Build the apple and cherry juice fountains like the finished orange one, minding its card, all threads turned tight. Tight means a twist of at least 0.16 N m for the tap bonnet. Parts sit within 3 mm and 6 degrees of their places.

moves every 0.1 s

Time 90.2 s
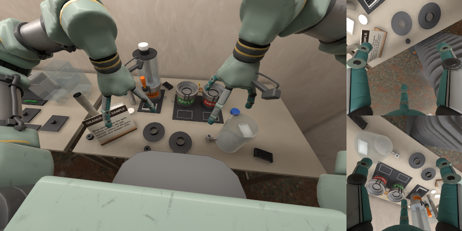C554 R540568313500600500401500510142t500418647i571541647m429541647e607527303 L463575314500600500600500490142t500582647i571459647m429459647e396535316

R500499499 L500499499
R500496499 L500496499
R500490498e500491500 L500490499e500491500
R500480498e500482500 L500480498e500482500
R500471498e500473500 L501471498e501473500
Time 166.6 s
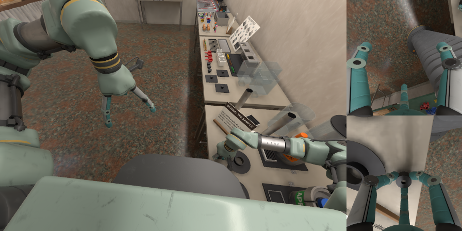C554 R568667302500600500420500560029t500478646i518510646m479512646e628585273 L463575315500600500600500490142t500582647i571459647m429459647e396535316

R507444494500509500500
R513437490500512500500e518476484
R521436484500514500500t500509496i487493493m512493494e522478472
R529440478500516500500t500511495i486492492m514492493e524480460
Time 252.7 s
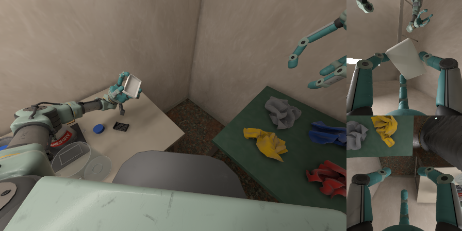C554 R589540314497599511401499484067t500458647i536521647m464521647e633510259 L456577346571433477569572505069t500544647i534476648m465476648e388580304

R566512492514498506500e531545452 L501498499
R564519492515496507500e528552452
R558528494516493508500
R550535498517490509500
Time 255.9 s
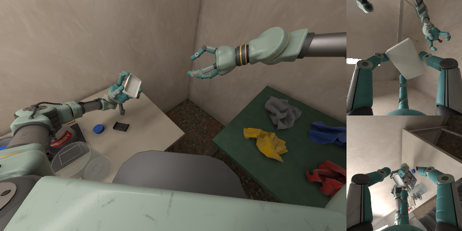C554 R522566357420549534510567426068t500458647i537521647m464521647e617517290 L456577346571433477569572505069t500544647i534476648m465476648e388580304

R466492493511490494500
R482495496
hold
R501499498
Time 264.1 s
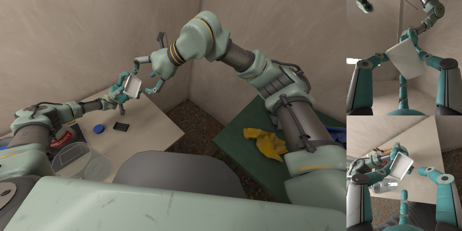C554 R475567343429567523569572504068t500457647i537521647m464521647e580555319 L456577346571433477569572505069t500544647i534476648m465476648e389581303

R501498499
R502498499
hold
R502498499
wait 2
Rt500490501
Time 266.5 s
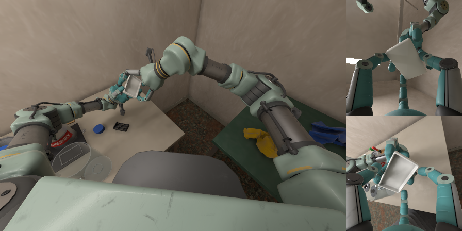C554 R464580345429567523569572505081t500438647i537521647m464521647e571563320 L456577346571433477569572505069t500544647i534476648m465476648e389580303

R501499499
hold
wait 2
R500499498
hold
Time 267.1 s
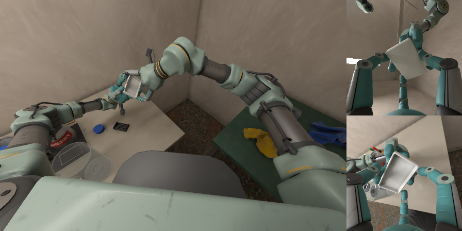C554 R464580345429567523569572505081t500438647i537521647m464521647e571563320 L456577346571433477569572505069t500544647i534476648m465476648e389580303

R500500499
hold
R501499499
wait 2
Rt500512500i495497500m505497500
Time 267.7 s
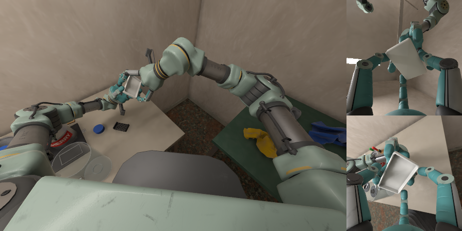C554 R464580345429567523569572505081t500438647i536521647m464521647e571564320 L456577346571433477569572505069t500544647i534476648m465476648e389580303

hold
Rt500512500i495497500m505497500
Rt500509500i495497500m505497500
Rt500512499i495497500m505497500 Lt500499500
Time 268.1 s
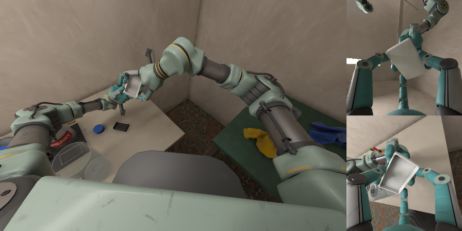C554 R464580345429567523569572505065t500449647i531518647m469518647e571563320 L456577346571433477569572505069t500544647i533476648m465476648e389581303

Rt500512499i495497500m505497500 Li498505500
Rt500513498i495497499m505496499 Lt500497500i498504500
Rt500513498 Lt500493499
Ri496495499 Lt500489498
Ri497495499m503495499 Lt500487498i498503500
Ri498495499
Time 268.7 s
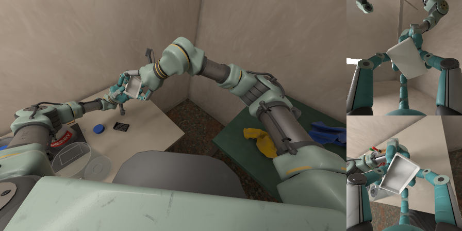C554 R464580345429567523569572505063t500452647i529520648m471519648e571563320 L456577346571433477569572505069t500546647i533478648m465478648e389580303

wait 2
Lt500499500i499502500m500502500
Lt500501500i500501500m500501500
L500498499t500501500i501499500m499499500
Lt500501500i503498500m497498500
Lt500502500i504497500m496497500
Lt500506500i510495499m491495499
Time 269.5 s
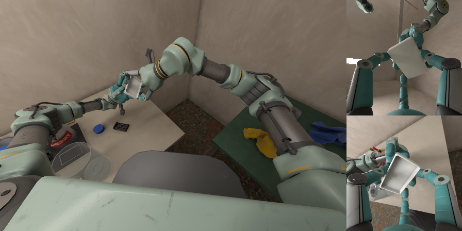C554 R464580345429567523569572505063t500452646i530520648m471520648e571563320 L456577346571433477569572505075t500550647i535477649m463477648e389581303

Lt500513499i515494498m488494499
Lt500511499i512496498m490496499
Lt500503500m495498499
Lt500496500i502500499
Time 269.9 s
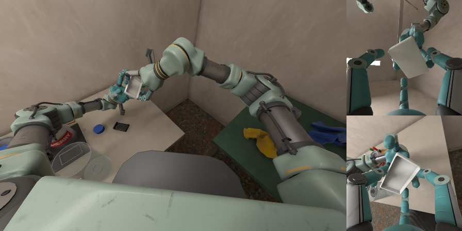C554 R464580345429567523569572505063t500453646i530520648m471520648e571564320 L456577346571433477569572505100t500561646i549471647m452472647e389581303

hold
L501499498t500497500
L496503500
L489510502m500501500
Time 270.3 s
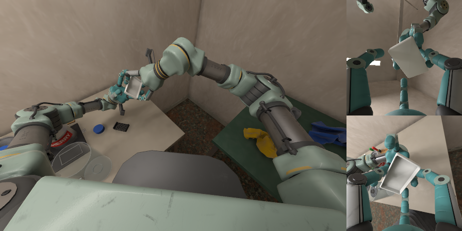C554 R464580345429567523569572505063t500453646i530520648m471520648e571564320 L456577346571433477569572505097t500556646i549472646m452471647e389581303

L483517503501501501500
L481521502503503504500
L485520498506505508500
L494517492509507513500
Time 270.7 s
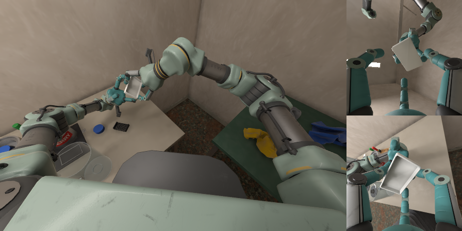C554 R464580345429567523569572505063t500453646i530520648m471520648e571563320 L450584347573437473567574505097t500556647i549472646m452472647e392585304

L500514486511508516500
L503512483513510518500
L502512483514510518500
L501513484514510518500
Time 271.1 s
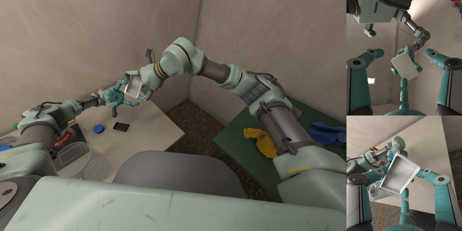C554 R464580345429567523569572505063t500453646i530520648m471520648e571563320 L450591342580460456549586511097t500556647i549472646m452472647e392582305

L500514484514509517500
L499515485515509517500e500484508
L498516485516509517500
L497516486516509517500
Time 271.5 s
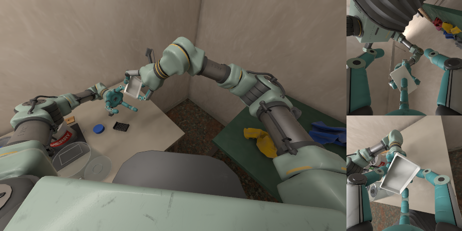C554 R464580345429567523569572505063t500453646i530520648m471520648e571563320 L449597337580485442533592522097t500556647i549472646m452472647e391577307

R503503498498501499500 L495517486516509517500
R506512497496503497500 L494517487516509516500
R510524496492505494500 L493518488517509516500
R514534494490508492500 L492518490517509516500
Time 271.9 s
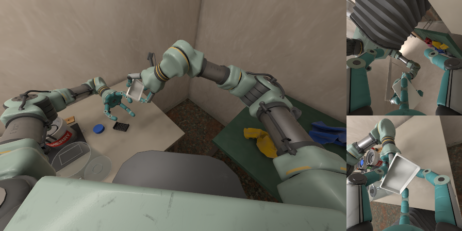C554 R466585345433571521572569498063t500453646i530520648m471520648e571564320 L446605333574511434519591537097t500556647i549472646m452472647e389571307

R517541493487510490500 L491518491517509516500
R518545491486512489500 L490518492517509515500
R519546490486512488500 L489518493518509514500
R518546488486513487500 L488518495519508514500
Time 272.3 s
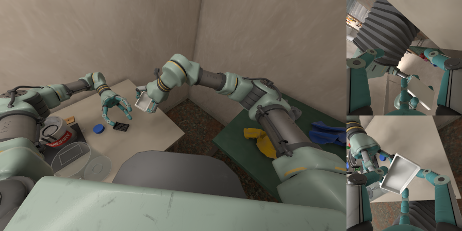C554 R472601342445582517579557478063t500453646i530520648m471520648e571567319 L442612331563537432508584553097t500556647i549472646m452472647e386567307

R518543488487513486500 L488517496519508514500
R517541487487514486500 L487517497519508514500
R516539486488514486500 L487517498519509513500
R515537485489514486500 L487517499519509512500
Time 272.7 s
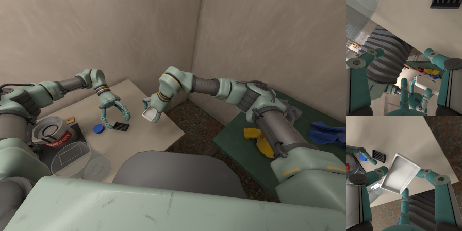C554 R478616338462592511582539457063t500453646i530520648m471520648e570569319 L437620330548561437502571570097t500556647i549472646m452472647e383563304

R515535485490514485500e485508500 L486516501519509512500
R514532485491515485500 L486515502519509512500
R512532484491515484500 L485514503520509512500
R511532484492515484500 L486514503520510511500
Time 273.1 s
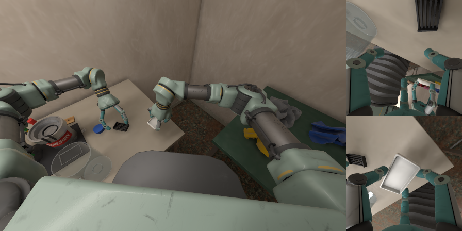C554 R482627333478597506578521442063t500453646i530520648m471520648e565572319 L432625331535577447501556583097t500556647i549472646m452472647e380560302

R510535484493515485500 L486513504520510510500
R508540486495514486500 L486513505520510510500
R506541488497511489500 L487512506520510510500
R504537491498507492500 L487511507520510509500
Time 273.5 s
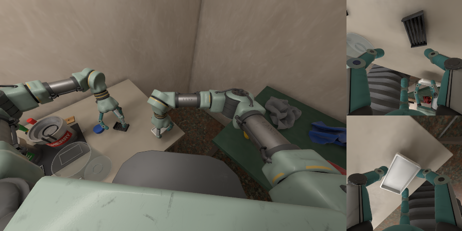C554 R486642328497600501569503428063t500453646i530520648m471520648e558576318 L426631334517593466507533594097t500556647i549472646m452472647e377559298

R503527494499504495500 L488509507520510509500
R502515496 L488508508520510508500
R501505498500501499500 L489508508521511508500
L490507508521511508500
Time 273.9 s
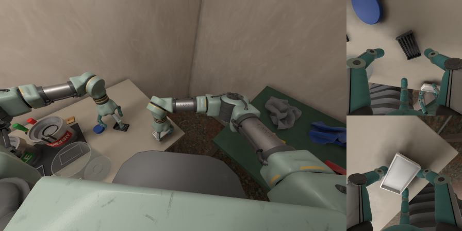C554 R486648327500600500567500426063t500453646i530520648m471520648e555579317 L421635338505599488517511598097t500556647i549472646m452472647e374558294

L492505506517510506500
L496502504510506504500
hold
hold
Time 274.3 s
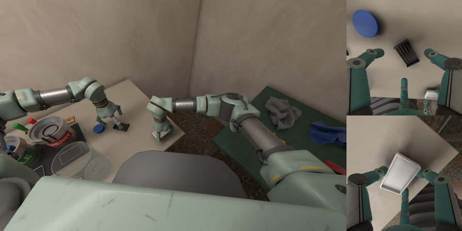C554 R486648327500600500567500426063t500453646i530520648m471520648e555579317 L419636340500600500524500597097t500556647i549472646m452472647e372558291

L501499499
hold
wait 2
R501503499t500501501 L504508495500499500500t500499500i498501500m502501500
R501507499 L507518493500498500500t500495500i493504500m507504500
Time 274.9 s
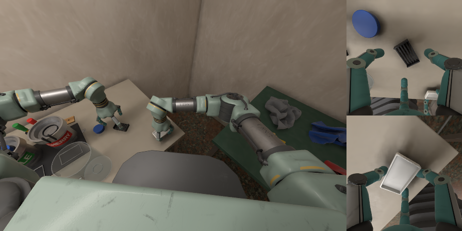C554 R486648327500600500567500426063t500452647i530520648m471520648e555579317 L419637340500600500523500597096t500556647i549472646m452472647e372559291

R501510499t500503501 L508528493500498500500t500497500i497502500m503501500
R501509499t500507500 L505532496t500497500i495503500m504502500
Rt500511499 L502529498t500491499i489506499m511506499
Rt500512498 L501523498t500499500i501500500m499500500
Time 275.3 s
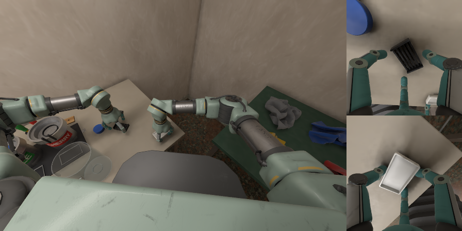C554 R486651327500600500567500426063t500450647i530518647m471518647e555581316 L421647339500600500522500598082t500550646i541476646m459476646e374564292

Rt500504498 L501513499
R501500498t500506498 L501506499
Rt500508498
Rt500511498 Li501499500m499499500
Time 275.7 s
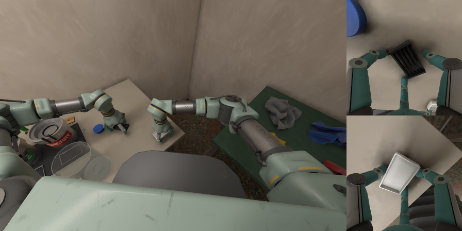C554 R486651328500600500567500426063t500450646i530518647m471518647e555581316 L421651339500600500522500598087t500551647i545475646m456475647e374566293

Rt500512499
hold
hold
Rt500501501i499498500m501498500 Lt500492500i492504500m507504500
R501499499t500499500i500499500m500499500 L501499499t500488500i489506500m510506500
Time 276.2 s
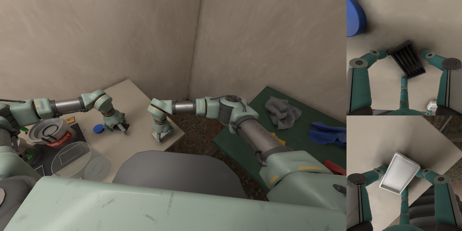C554 R486651327500600500567500426063t500450647i530519647m472518647e555581316 L421651339500600500522500598080t500547647i541476646m458476647e374566293

Rt500499499i501501500m498501500 Lt500488500i489506500m510506500
R501498499t500498499i503502500m497502500 Lt500497500i496502500m504502500
Rt500497500i504502500m496502500 Lt500494498i492505498m509505498
R501496499t500493501i512506500m488506500 Lt500488497i486509496m515509496
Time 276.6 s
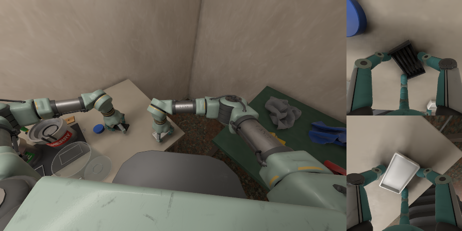C554 R486651327500600500567500426070t500446646i533521647m468520647e555581316 L421651339500600500522500598063t500541646i533480646m467480646e374566293

R501487499t500489500i517509499m482509499 Lt500487497i484510496m516510496
R501477499t500494500i514507499 Lt500485497i485510496m514510496
R501465498t500499500 Lt500484496m512510496
R501461498t500504500m497501500 Lt500486498i494508498m506507498
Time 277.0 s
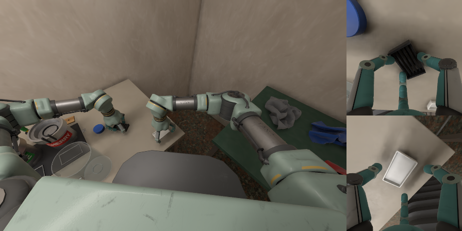C554 R486643327500600500567500426098t500440646i548528647m452528646e555577318 L421651339500600500522500598051t500540646i524481645m476481645e374566293

R501470499t500505500m499500500e501486504 Lt500490498i499505499m501505499
R501483499e499493502 Lt500492499i502504500m498504500
Lt500493499i504503501m496503501
Lt500495499i505502501m496502501
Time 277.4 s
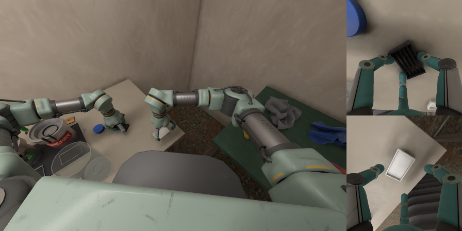C554 R486638327500600500567500426096t500444646i548528646m452528646e556573319 L421651339500600500522500598055t500541647i526480645m474480645e374566293

Li505502501m495502501
Lt500496499i506502501m495501501
Li505501501m495501501
R501499499
Lt500493499i499504500m501504500
L500499498t500490498i495506498m505506498
L500496498t500489498i493507498m507507498
L500490499t500490498i495506498m505506498
